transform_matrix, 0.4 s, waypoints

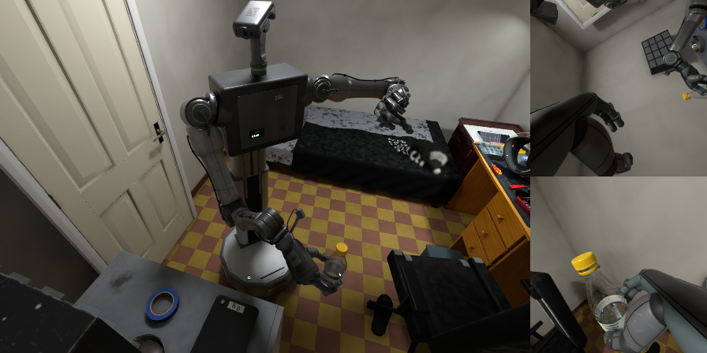R 694 -60 241, 27 74 -62, 94 -34 0, 52, tips 18 21 148, 28 90 149, 7 90 149, -12 51 67, -26 50 60. L 523 270 574, 94 -33 -7, 28 87 -40, 49, tips 18 -22 148, 28 -89 149, 7 -89 149, -12 -48 79, -26 -47 71. Camera 933 -402 946, -68 33 -65, 44 90 0
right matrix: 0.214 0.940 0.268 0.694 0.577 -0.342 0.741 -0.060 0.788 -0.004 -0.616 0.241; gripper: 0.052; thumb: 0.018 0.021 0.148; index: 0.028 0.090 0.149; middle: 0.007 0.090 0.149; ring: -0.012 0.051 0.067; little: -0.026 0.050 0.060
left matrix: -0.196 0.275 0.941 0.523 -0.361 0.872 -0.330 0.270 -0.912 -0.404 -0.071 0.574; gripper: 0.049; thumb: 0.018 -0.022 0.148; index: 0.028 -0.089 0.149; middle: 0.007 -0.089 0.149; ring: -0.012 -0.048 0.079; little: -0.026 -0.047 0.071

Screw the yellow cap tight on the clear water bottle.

right matrix: 0.214 0.940 0.268 0.694 0.577 -0.342 0.742 -0.061 0.789 -0.004 -0.615 0.243; gripper: 0.037; thumb: 0.019 0.036 0.145; index: 0.027 0.082 0.148; middle: 0.007 0.083 0.147; little: -0.025 0.049 0.061
left matrix: -0.356 0.166 0.920 0.540 -0.467 0.821 -0.329 0.250 -0.810 -0.546 -0.215 0.556; index: 0.028 -0.088 0.149; ring: -0.012 -0.048 0.078; little: -0.025 -0.046 0.071
